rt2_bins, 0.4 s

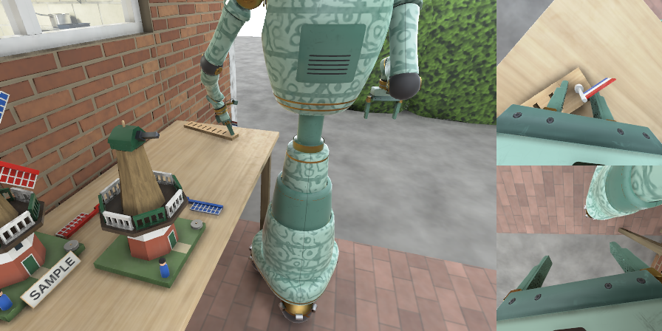R 134 -320 959, -1 0 -100, 0 100 0, 110. L 350 357 781, 9 -35 -93, -97 -26 0, 42. Base. Camera -1047 193 1402, 86 5 -51, 5 -100 -1

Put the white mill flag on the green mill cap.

0 128 128 128 128 128 128 0 128 127 127 128 128 128 251 128 128 128
